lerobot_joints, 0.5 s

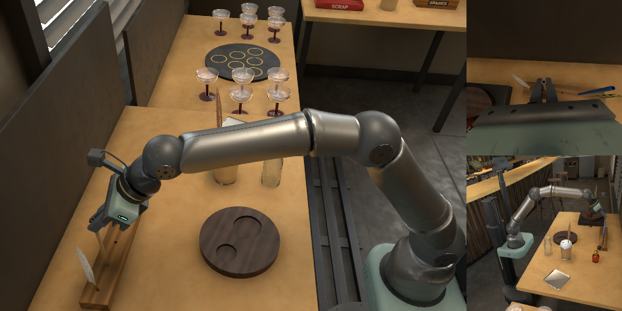R joints -4 33 8 66 -7 40 4, 778 114 1035, 65 10 -76, 15 -99 0, 7. Torso joints 376. Base. Camera 504 571 1653, 2 -74 -67, -100 -7 4
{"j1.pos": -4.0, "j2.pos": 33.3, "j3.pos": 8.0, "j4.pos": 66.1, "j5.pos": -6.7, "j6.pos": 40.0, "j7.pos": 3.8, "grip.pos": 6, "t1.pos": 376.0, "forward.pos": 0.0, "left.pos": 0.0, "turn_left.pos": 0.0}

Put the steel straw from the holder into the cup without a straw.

{"j1.pos": -4.0, "j2.pos": 33.2, "j3.pos": 8.1, "j4.pos": 62.9, "j5.pos": -6.5, "j6.pos": 43.3, "j7.pos": 3.5, "grip.pos": 5, "t1.pos": 376.0, "forward.pos": 0.0, "left.pos": -0.2, "turn_left.pos": 0.0}
